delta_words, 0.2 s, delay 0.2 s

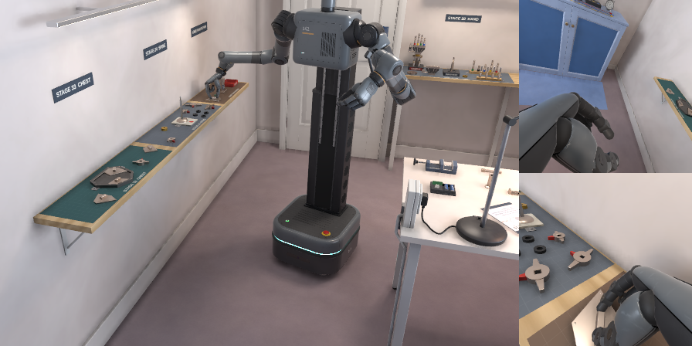R -264 863 2666, 11 93 -34, -99 6 -15, 10, tips 15 27 123, 25 62 125, 6 44 67, -13 41 59. L 315 580 1732, -72 57 40, 24 -34 91, 8, tips 16 -29 123, 25 -63 125, 6 -44 75, -13 -40 67. Base. Camera 887, 0 46 89, 100 -1 0

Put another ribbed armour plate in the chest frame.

R right 3 up 40 near 28 cw 4 tipleft 1 close 10t504511498i499489497m500501497r500501498 L right 0t500499500i500500500m500500500r500500500 B500500500
